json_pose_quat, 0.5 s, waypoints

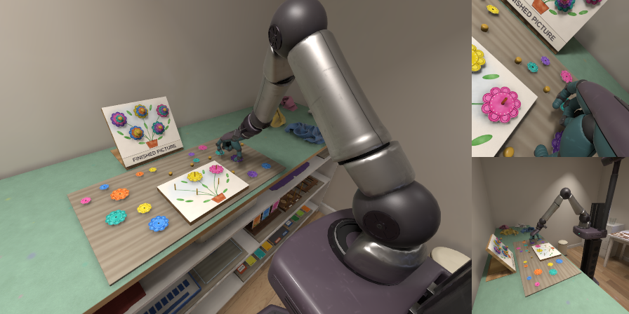R 614 -13 57, 0 0 -100, 92 39 0, 39, tips 15 10 115, 15 84 116, 6 44 73, -10 40 63, -22 39 57. Base. Camera -3 366 542, 69 -47 -56, -51 -86 9
{"arm": {"position": [0.614, -0.013, 0.057], "rotation": [0.000, 0.551, 0.835, -0.001], "gripper": 0.039, "thumb": [0.015, 0.010, 0.115], "index": [0.015, 0.084, 0.116], "middle": [0.006, 0.044, 0.073], "ring": [-0.010, 0.040, 0.063], "little": [-0.022, 0.039, 0.057]}, "base": [0.000, 0.000, 0.000]}

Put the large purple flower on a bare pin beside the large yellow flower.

{"arm": {"position": [0.640, -0.078, 0.051], "rotation": [-0.001, 0.555, 0.832, -0.002], "gripper": 0.040, "thumb": [0.015, 0.009, 0.115], "index": [0.015, 0.083, 0.115], "middle": [0.006, 0.044, 0.074], "ring": [-0.010, 0.040, 0.066], "little": [-0.021, 0.039, 0.059]}}
